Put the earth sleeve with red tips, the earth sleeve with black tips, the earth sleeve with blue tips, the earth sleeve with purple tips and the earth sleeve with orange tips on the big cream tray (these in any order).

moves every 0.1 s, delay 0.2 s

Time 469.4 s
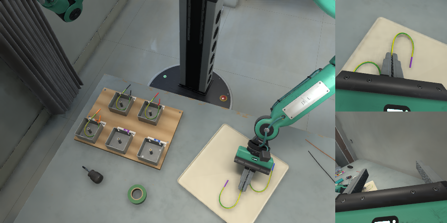C560 R407595373538507408407503462110e390670473 L548726306468564430409500541002e630636385

hold
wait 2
L497487504
L493474507
L487467511
L480465515
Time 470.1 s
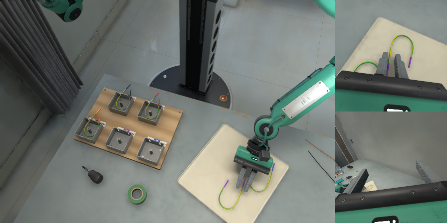C560 R407595372538507408407503462110e390670473 L547722307468564430409500541016e632633384

L470470521500501499500
L463478525
L458487528501501500500
L456494529e477520490
L456497530
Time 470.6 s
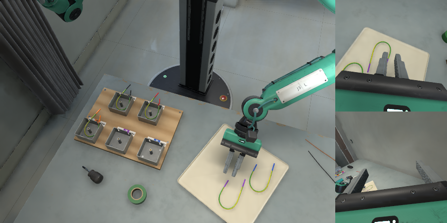C560 R407595373538507408407503462110e390670473 L534708315468564430409501542016e631632382

L457498530
L457498530
L456498530501500499500
L456498531
L456498531
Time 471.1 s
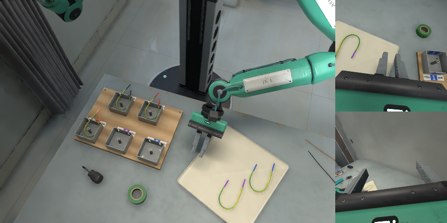C560 R407595373538507408407503462110e390670473 L509706330468564431409500542016e616645377

L456498530500501500500
L457498529
L457498530501500500500
L457498530501500500500
L457498529
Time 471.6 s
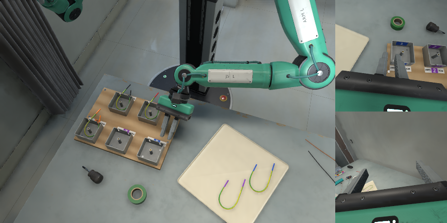C560 R407595373538507408407503462110e390670473 L484705346468566432410501543016e594660376

L457498530500501500500
L457498530501501500500
L457498530
L458499530
L457500531
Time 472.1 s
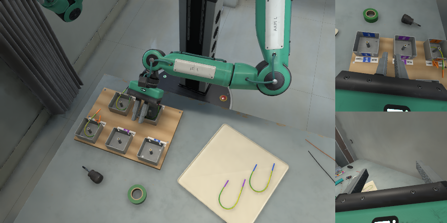C560 R407595373538507408407503462110e390670473 L459705361467567433410500544016e568670379

L457502530501501500500
L458505529
L462509527
L466511525
L472509520501501500500
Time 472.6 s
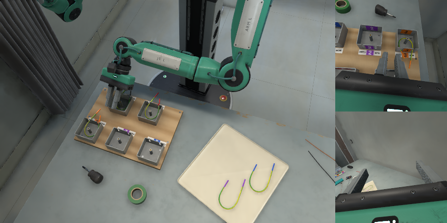C560 R407595373538507408407503462110e390670473 L432707378467567434410500544016e537675390

L480507515
L491504508
L499501503500500500500
hold
hold
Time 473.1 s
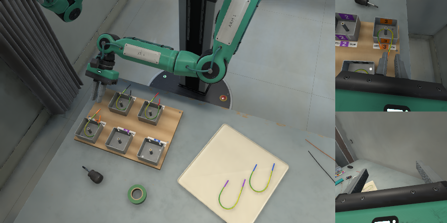C560 R407595373538507408407503462110e390670473 L420711386467568434411500545016e527675395

L501499500
hold
hold
L502500499
hold
hold
